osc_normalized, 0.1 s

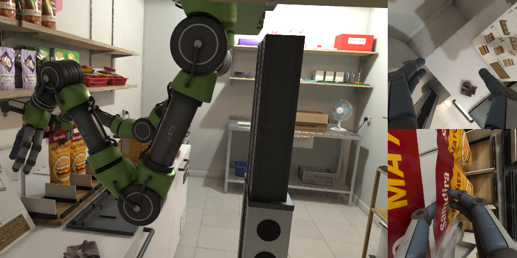R 794 -447 1135, 30 -37 -88, -94 0 -33, 0, tips 0 -12 148, 12 1 146, -12 1 144. L 511 236 1252, 26 27 -93, 71 -70 -1, 102, tips 0 61 145, 12 -59 147, -12 -59 147. Base. Camera 16 899 1477, 11 -98 -17, -99 -12 6

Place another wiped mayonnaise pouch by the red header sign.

[0.000, 0.001, -0.042, 0.000, 0.000, 0.000, 0.99, 0.000, 0.000, 0.000, 0.000, 0.000, 0.000, 0.000, 0.000, 0.000, 0.000, 0.000, 0.000, 0.000, 0.000, 0.000, -0.63, 0.000, 0.000, 0.000, 0.000, 0.000, 0.000, 0.000, 0.000, 0.000, 0.000, 0.000, 0.000]
